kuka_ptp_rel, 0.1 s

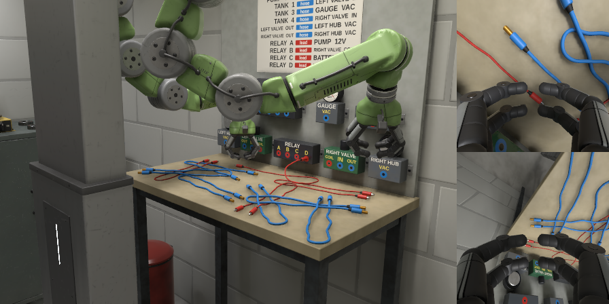R joints 49 -26 73 67 151 142 -40, 407 -417 178, 33 24 -91, -58 82 0, 13, tips 18 -15 130, 18 14 130, -18 15 130, -18 -14 130. L joints -4 15 25 57 40 -119 4, 569 166 38, 0 1 -100, -77 64 0, 14, tips 18 15 131, 18 -15 130, -18 -15 131, -18 15 131. Torso joints 820. Base. Camera -512 -889 395, 68 70 -21, 72 -69 0

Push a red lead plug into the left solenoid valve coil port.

R: GRIP(13.6)
L: PTP_REL {A1 0.04, A2 -1.07, A3 0.71, A4 0.71, A5 -0.31, A6 1.39, A7 4.26}
L: GRIP(14.5)
